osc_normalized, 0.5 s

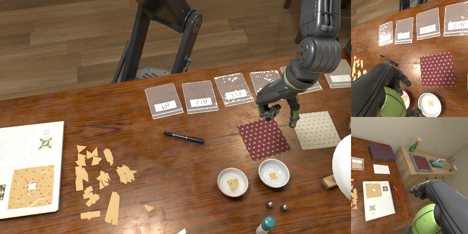R 450 73 514, 0 0 -100, 100 0 0, 96, tips 15 -12 123, 21 106 124, 4 106 125, -13 107 122, -28 104 102. L 245 654 185, 17 42 -89, 10 89 44, 32, tips 15 -14 125, 15 -79 126, 6 -44 74, -10 -40 66, -21 -39 60. Camera 749 675 846, -46 -30 -83, -55 83 0

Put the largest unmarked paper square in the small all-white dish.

done
